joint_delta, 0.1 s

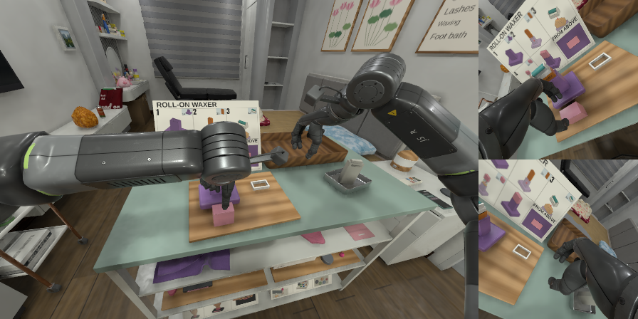R joints 112 67 -66 107 -101 94 -140, 500 -339 204, 0 0 -100, 100 -5 0, 40, tips 14 19 124, 24 74 125, 6 74 125, -9 40 66, -22 39 59. L joints 117 5 -87 101 71 -94 93, 463 -91 114, 0 0 -100, -100 4 0, 45, tips 15 -17 124, 24 -77 125, 7 -77 125, -10 -40 66, -22 -39 59. Torso joints 177. Camera 171 -30 428, 79 -27 -55, -29 -95 5

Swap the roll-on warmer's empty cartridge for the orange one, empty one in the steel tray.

R501500501501501501500499t500500500i500500500r500500500l500500500 L483499481512481511517499t500500500l500500500
